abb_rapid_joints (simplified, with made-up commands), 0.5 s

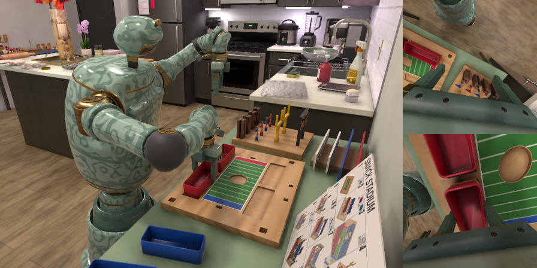R joints 106 36 -98 127 -125 100 -15, 403 -118 44, 0 0 -100, 97 -26 0, 57. L joints 142 60 -97 124 164 -125 110, 390 249 252, 0 0 -100, 0 100 0, 110. Torso joints 209. Base. Camera 564 -907 566, -19 89 -41, 98 21 0
T_ROB_R: MoveAbsJ [105.6,36.5,-98.5,126.8,-124.6,100.1,-15.1], v10, fine, tool0;
T_ROB_R: g_MoveTo 56.9;
T_ROB_L: MoveAbsJ [142.1,59.6,-97.2,124.5,163.9,-124.5,110.1], v10, fine, tool0;
T_ROB_L: g_MoveTo 110.0;
Set_torso [209.2];
Set_base [0.0,0.0,0.0];

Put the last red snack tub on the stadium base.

T_ROB_R: MoveAbsJ [105.3,36.9,-98.9,126.9,-125.1,99.7,-15.2], v10, fine, tool0;
T_ROB_R: g_MoveTo 54.9;
T_ROB_L: MoveAbsJ [142.1,59.5,-97.2,124.4,163.9,-124.5,110.1], v10, fine, tool0;
Set_base [0.0,-0.2,0.0];
